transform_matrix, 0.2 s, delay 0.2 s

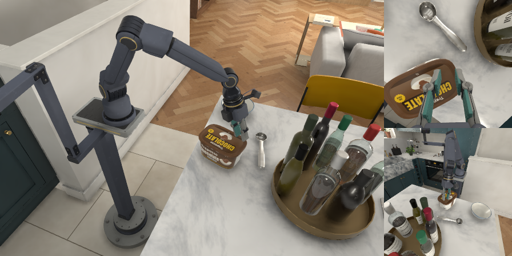R 604 23 133, 31 3 -95, 78 -58 23, 27. Camera 657 -636 746, -25 69 -68, 94 35 2
matrix: 0.547 0.779 0.307 0.604 0.812 -0.583 0.032 0.023 0.204 0.232 -0.951 0.133; gripper: 0.027

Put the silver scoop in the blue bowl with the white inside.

matrix: 0.321 0.913 0.253 0.661 0.938 -0.343 0.050 0.034 0.133 0.221 -0.966 0.135; gripper: 0.056
